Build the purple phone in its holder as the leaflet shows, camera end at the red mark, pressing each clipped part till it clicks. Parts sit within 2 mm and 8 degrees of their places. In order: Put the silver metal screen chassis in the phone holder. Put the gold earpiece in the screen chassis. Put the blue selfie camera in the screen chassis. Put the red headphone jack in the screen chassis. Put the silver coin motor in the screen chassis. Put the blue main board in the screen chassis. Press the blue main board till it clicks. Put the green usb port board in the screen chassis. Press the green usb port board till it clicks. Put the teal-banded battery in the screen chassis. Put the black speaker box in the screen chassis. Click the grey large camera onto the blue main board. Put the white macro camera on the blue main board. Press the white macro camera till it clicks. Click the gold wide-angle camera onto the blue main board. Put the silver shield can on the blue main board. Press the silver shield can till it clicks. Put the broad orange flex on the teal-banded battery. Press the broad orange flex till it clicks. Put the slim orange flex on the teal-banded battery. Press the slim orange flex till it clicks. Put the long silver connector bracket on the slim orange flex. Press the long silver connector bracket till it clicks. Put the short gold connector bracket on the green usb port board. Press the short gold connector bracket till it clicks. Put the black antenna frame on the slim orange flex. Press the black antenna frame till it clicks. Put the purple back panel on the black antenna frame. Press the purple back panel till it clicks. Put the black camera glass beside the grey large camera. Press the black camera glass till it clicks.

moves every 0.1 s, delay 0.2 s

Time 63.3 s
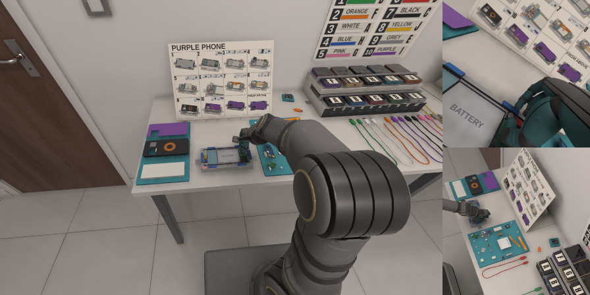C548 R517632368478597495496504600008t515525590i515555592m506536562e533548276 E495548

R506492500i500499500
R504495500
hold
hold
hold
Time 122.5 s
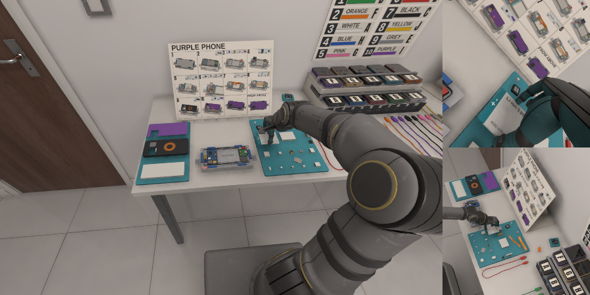C548 R532626372500600500490500600038t512504605i512572605m505537553e544549274 E495548

R448504475
R452503478
R462503482
R471504487
R482505492
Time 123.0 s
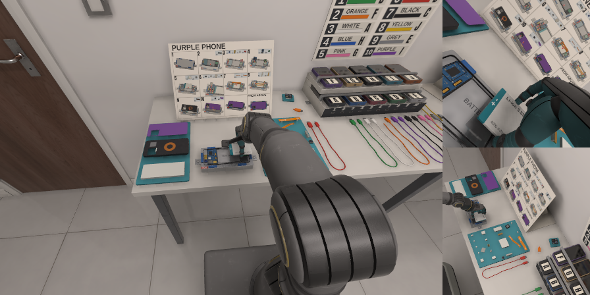C548 R511627362500600500490500600038t512504605i512572605m505537553e520549264 E495548

R492505497
hold
hold
hold
R501501500501500500500
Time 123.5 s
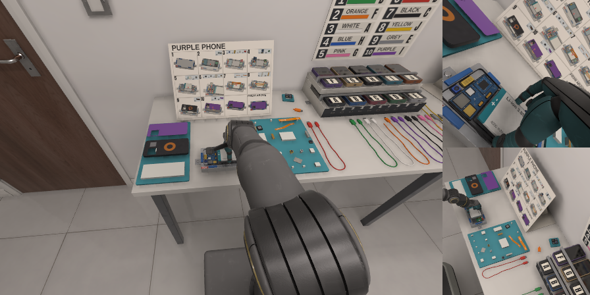C548 R505629359500600499490501600038t512504605i512572605m505537553e517550263 E495548

R500501501502500499500
R500502501
R500502501
R501502500
hold
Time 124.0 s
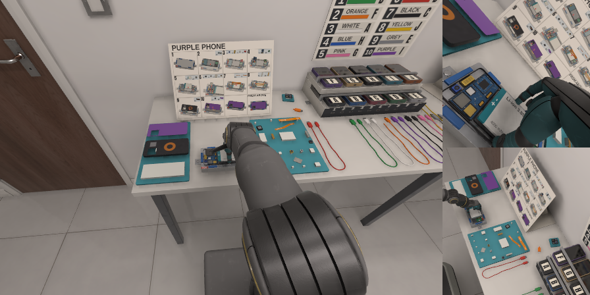C548 R505630360501600501490499600038t512504605i512572605m505537553e517550262 E495548

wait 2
Rt500504500i501496500
Rt500499500i500499500
Ri500501500
Rt500498500i500502500
Rt500498500i500503500
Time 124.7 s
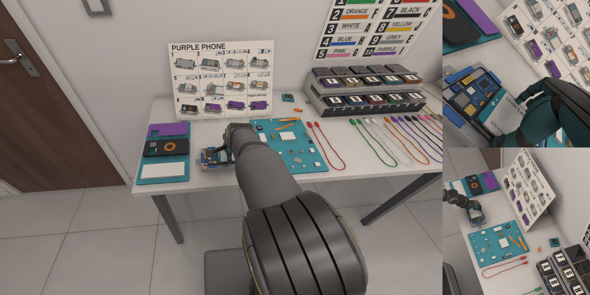C548 R505630359501600501490499600040t512503605i512573605m505537553e517550262 E495548

Rt500498500
Rt500498500
Rt500498500
hold
R501498501
R501495501
R500491501t500501500i500502500m500500501
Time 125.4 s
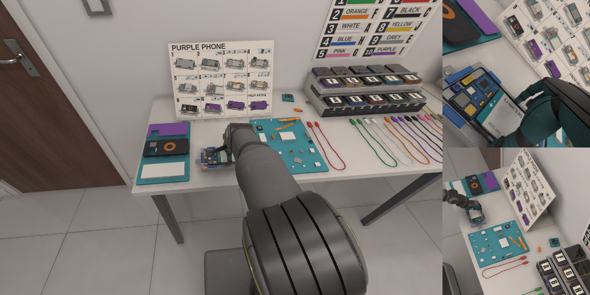C548 R505630359501600501490499600045t512500605i512576605m505537553e517550262 E495548

R500490500m500499505
R500491500m500498506
R501493500m500499506
Rm500500505
hold
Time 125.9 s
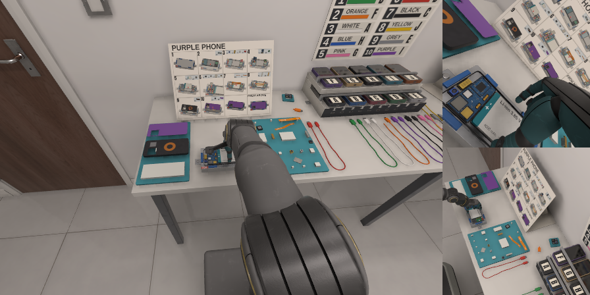C548 R505626359501600501490499600044t512500604i512578605m505536558e516550261 E495548

hold
R500495501
R500490501
R500488501
R501489500
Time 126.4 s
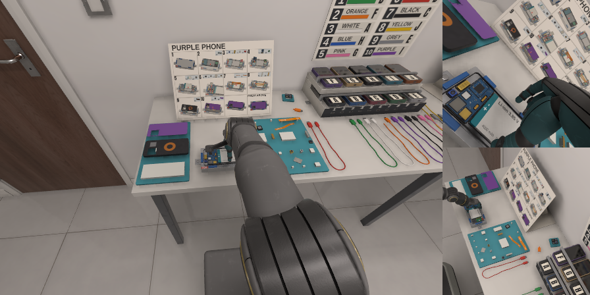C548 R505624359501600501490499600044t512500604i512578605m505536562e516550260 E495548

R501492500
hold
hold
R501500501
hold
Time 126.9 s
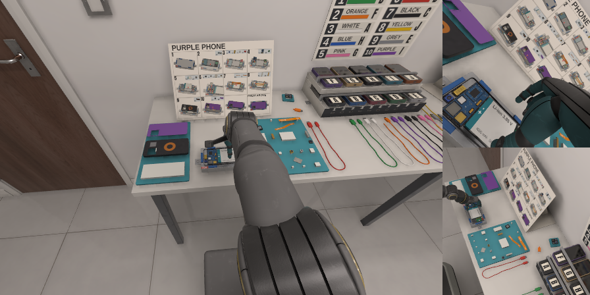C548 R505621359501600501490499600044t512500604i512578605m505536562e515551259 E495548

B500499500
B503493500
B509480500
B515466501
B519455501
B521449501
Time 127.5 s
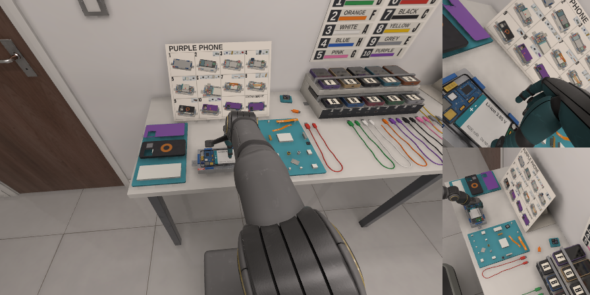C549 R511623360501600501491499600044t512500604i512578605m505536562e521552260 E495548

B523446501
B523448502
B520453502
B516463501
B510475500
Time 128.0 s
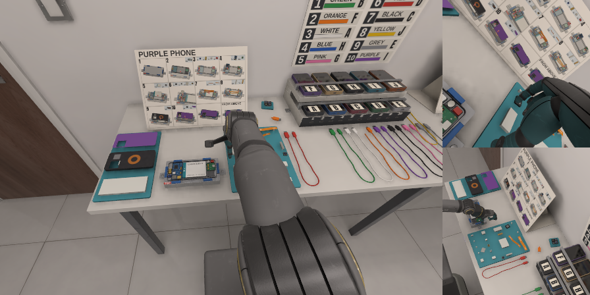C548 R512620365501600501490499600044t512500604i512578605m505536562e520550263 E495548

hold
hold
hold
hold
hold
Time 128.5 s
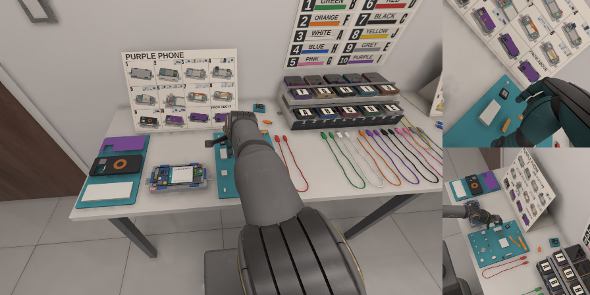C548 R508619359501600501489499599044t512500604i512578605m505536562e520548258 E495548

Ri500501500
Rt500497500i500504500
Rt500494500i500507500
Rt500491499i500509499
Rt501492499i501507499
hold
Rt500498499
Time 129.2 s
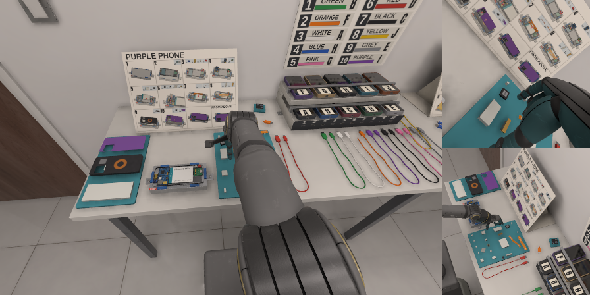C548 R509619359501600501490499599058t513492604i513588604m505536562e520548258 E495548

Ri500501500
hold
Rt500499500
R500500501500499500500t500507501i499492501
R500500503500494501500t500511498i499488497
